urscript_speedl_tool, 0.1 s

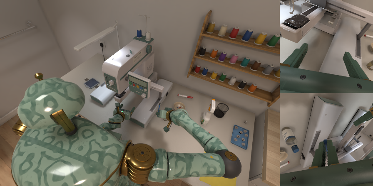R 118 795 534, -43 70 57, -88 -46 -10, 7. L -98 838 622, 29 41 86, 95 -2 -31, 84. Base. Camera 1014, -1 74 67, 100 1 0

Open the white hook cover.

speedl(in_tool([0.000, -0.002, -0.002, 0.00, 0.00, 0.00]), a=5) # right
rq_move(254) # right
speedl(in_tool([0.000, 0.000, 0.000, 0.00, 0.00, 0.00]), a=5) # left
rq_move(60) # left
set_base([-0.023, 0.262, -0.25])
